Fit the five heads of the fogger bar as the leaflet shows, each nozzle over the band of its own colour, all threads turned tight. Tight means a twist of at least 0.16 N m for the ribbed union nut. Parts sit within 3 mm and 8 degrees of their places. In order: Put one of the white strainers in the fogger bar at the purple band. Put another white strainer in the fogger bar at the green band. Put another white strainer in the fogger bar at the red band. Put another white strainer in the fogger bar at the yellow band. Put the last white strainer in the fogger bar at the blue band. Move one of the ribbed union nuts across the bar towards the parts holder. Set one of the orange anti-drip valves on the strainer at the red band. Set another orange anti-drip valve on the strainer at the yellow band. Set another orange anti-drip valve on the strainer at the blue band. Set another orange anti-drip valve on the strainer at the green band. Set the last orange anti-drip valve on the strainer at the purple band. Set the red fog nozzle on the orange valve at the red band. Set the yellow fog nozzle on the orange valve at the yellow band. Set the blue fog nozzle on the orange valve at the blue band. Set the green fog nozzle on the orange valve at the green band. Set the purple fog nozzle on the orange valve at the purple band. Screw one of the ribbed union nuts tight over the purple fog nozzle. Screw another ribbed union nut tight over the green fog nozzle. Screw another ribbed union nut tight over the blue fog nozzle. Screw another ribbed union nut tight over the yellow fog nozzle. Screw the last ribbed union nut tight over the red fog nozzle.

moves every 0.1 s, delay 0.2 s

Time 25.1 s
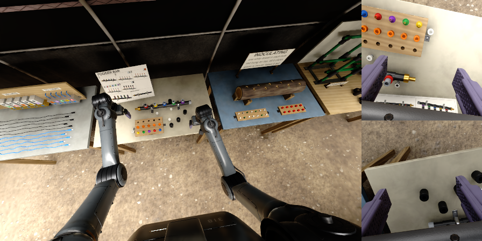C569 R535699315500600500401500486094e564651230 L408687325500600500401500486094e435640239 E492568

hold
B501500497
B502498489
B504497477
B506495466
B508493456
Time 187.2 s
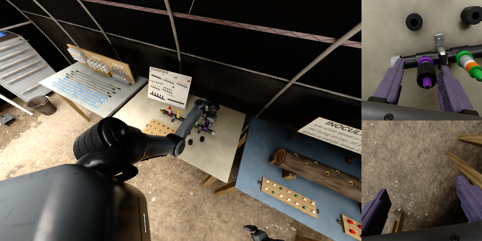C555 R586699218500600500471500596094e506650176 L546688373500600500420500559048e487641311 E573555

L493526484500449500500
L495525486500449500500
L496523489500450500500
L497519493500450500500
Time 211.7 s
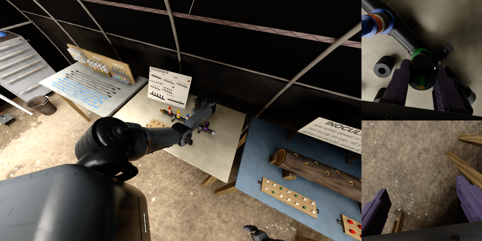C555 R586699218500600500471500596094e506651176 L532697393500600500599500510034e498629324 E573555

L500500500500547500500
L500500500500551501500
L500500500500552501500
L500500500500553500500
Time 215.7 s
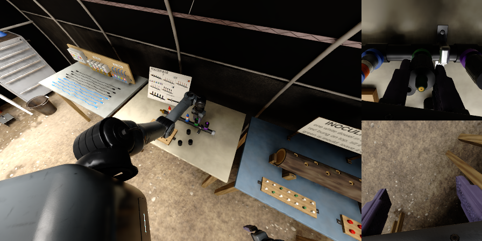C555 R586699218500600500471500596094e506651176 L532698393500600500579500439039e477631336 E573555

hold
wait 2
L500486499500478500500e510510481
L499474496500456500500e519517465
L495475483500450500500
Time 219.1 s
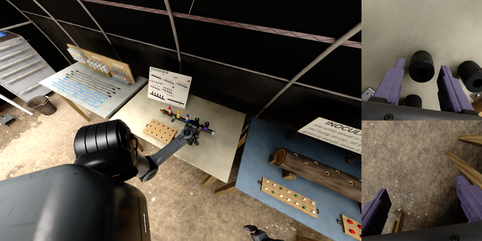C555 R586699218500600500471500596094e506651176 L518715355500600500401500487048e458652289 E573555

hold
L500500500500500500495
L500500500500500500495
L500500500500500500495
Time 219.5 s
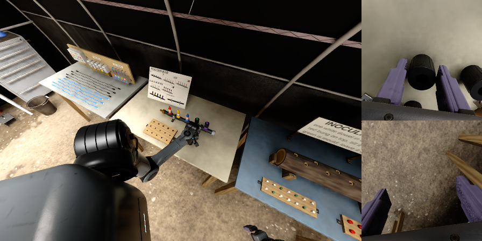C555 R586699218500600500471500596094e506650176 L518718355500600500401500487040e458652289 E573555

L500500500500500500495
L500500500500500500495
hold
hold
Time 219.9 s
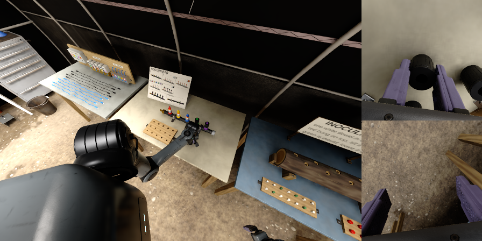C555 R586699218500600500471500596094e506650176 L518718355500600500401500487034e458652289 E573555

L500497500500497500495
L500485501500479500500
L500471502500459500500
L500459504500451500500
L499452507500450500500
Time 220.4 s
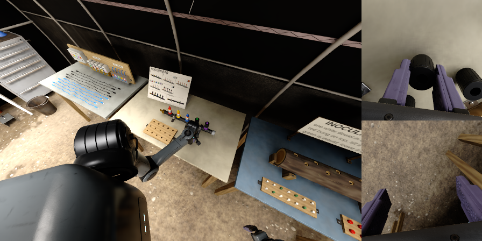C555 R586699218500600500471500596094e506650176 L518711355500600500410500456034e457652291 E573555

L498450513500450500500e490495535
L498452519499451500500
L498459522499455500500
L498465525500459500500
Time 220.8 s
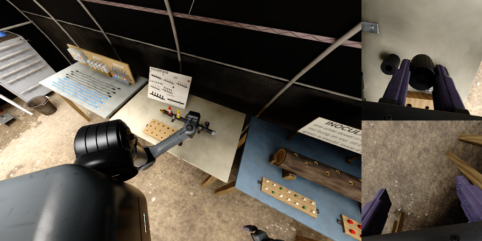C555 R586699218500600500471500596094e506651176 L518689361500600500466500406034e452650305 E573555

L498471527500462500500e511495516
L497476530500463500500e522501497
L497481531500463500500e530501493
L496484539500459500500e527495507
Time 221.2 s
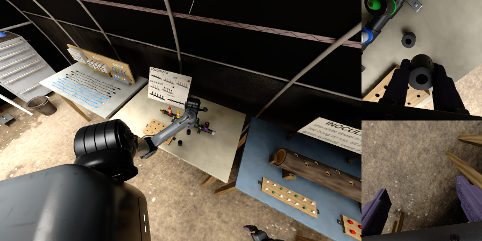C555 R586699218500600500471500596094e506651176 L517676373500600500526500403034e457648313 E573555

L495489547500453500500e517487526
L494499551501450500500e511484533
L495511548501450500500e509482534
L497521534500450500500e507482530
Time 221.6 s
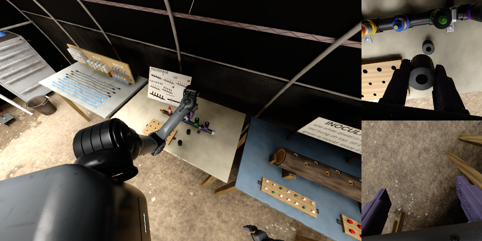C555 R586699219500600500471500596094e506650176 L514672393500600500582499443034e466643322 E573555

L498524520500451501500e509484523
L498518509501465501500e508490513
L499508502501486501500
hold
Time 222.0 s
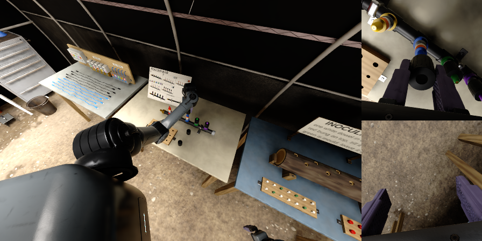C555 R586699218500600500471500596094e506651176 L513680403500600500600500507034e470636332 E573555

L500500500500500500500
hold
L500508500
L499518500e510500496
L499521499e513499496
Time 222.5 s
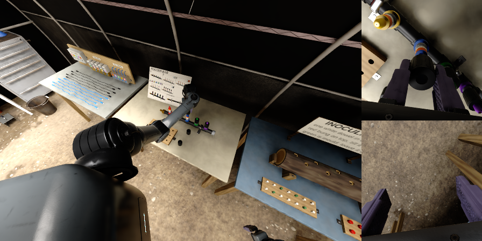C555 R586699218500600500471500596094e506651176 L513681403500600500600500509034e471636332 E573555

L500517500e513499496
L500516501e513498496
L500516500e515497496
L500515499e513498496
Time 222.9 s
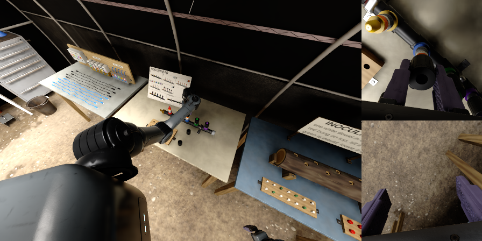C555 R586699218500600500471500596094e506650176 L513690403500600500600500509034e477636330 E573555

L500512500
L500508500
hold
hold
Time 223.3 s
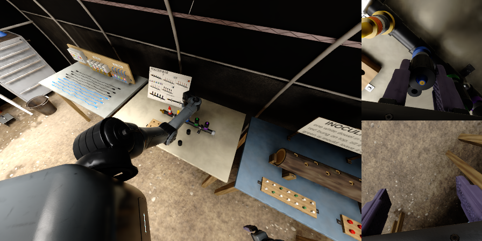C555 R586699218500600500471500596094e506651176 L513696403500600500600500509034e481635328 E573555

L500501501500513500500e501500500
L500501501500529500500
L500501501501541500500
L500501501501550500500
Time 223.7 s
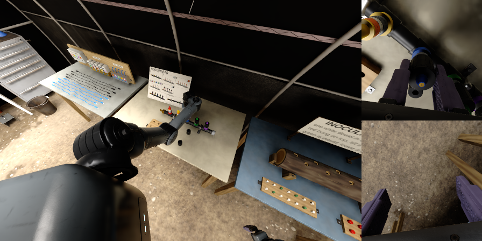C555 R586699218500600500471500596094e506651176 L513696403500600499600500495034e481635328 E573555

L500501501500554500500
L500501501500555500500
L500501501500555500500
L500501501500555500500
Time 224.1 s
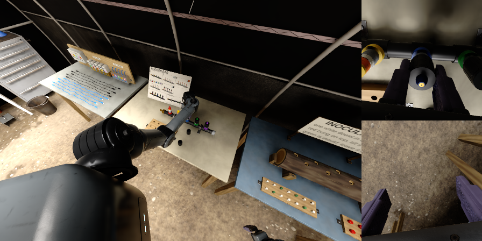C555 R586699218500600500471500596094e506650176 L513696403500600500569500428034e476639325 E573555

L500501501500555500500
L500501501501555500500
L500501501501554500500
L500501501500555500500
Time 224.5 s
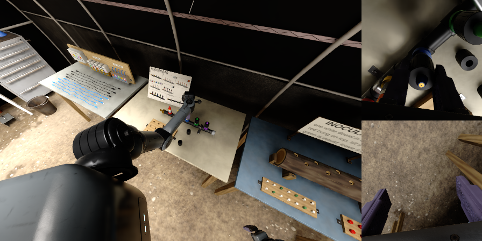C555 R586699218500600500471500596094e506650176 L513696403500600500493500400034e473641323 E573555

L500501501500555500500
L500501501501555500500
L500501501501555500500
L500501501500555500500
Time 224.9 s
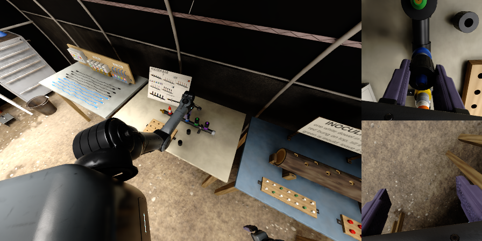C555 R586699218500600500471500596094e506650176 L513696403500600500421500438034e472642322 E573555

L500501501500555500500
L500501501500555500500
L500501501500555500500
L500501501500555500500e500495510
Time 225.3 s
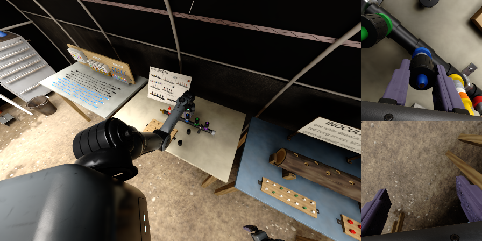C555 R586699218500600500471500596094e506650176 L513696403500600500401500517034e472641323 E573555

L500500501500555500500
L500500501500555500500
L500500501500555500500
L500500501500555500500
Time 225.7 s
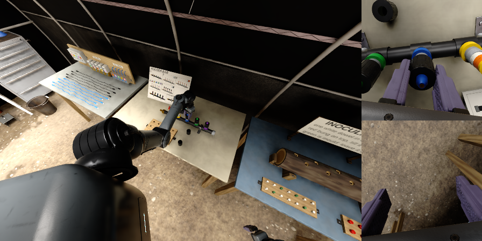C555 R586699218500600500471500596094e506651176 L513696403500600500446500584034e472639327 E573555

L500500501500554500500
L500500501500554500500e495487520
L500500501500555500500e495489516
L500500501501555500500e497496506
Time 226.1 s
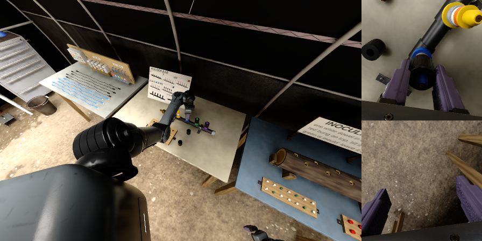C555 R586699218500600500471500596094e506650176 L513696403500600500526500597034e471634334 E573555

L500500501501555500500e498500501
L500500501500555500500e499501499
L500500501500555500500e499500500
L500500501500554500500e498500501
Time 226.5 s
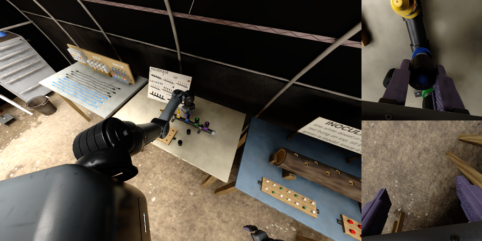C555 R586699218500600500471500596094e506650176 L513696403500600500589500545034e471633336 E573555

L500500501500554500500e499501500
L500500501500554499500e499501499
L500500501500554499500e499500501
L500500501500553500500e498497505
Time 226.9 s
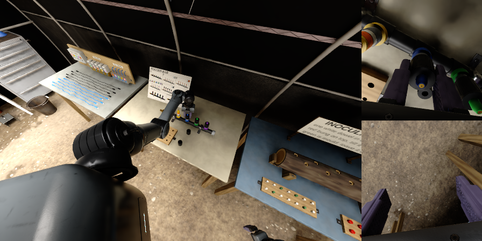C555 R586699218500600500471500596094e506651176 L513696403500600500593500464034e471634335 E573555

L500500501500545500500
L500500501500534500510
L500500501500520500509
L500500501500509500500
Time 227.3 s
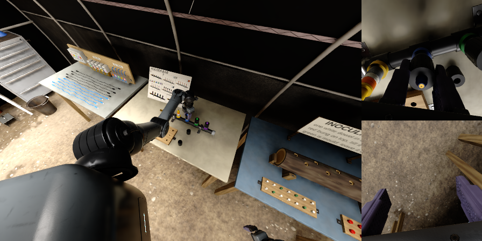C555 R586699218500600500471500596094e506650176 L513696403500600500545500411034e469631339 E573555

L500500501500503500500
hold
hold
hold
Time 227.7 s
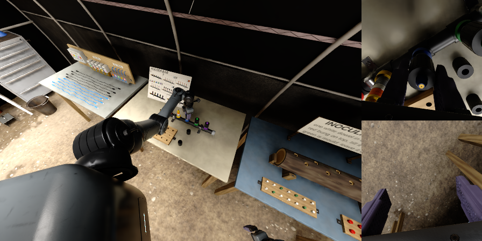C555 R586699218500600500471500596094e506651176 L513696403500600500533500406043e469630340 E573555

hold
hold
L500500500500481500500e503507491
L500500500500461500500
L500501498500452500500
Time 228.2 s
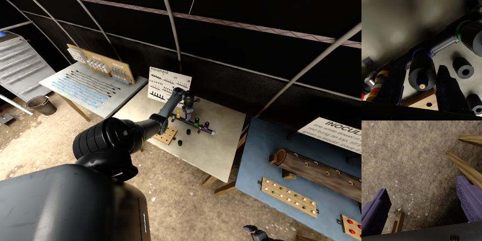C555 R586699218500600500471500596094e506650176 L513696403500600500544500410043e470631339 E573555

L500500500500448500500
L500500500500446500500
L500500500501447500500
L500500500501447501500
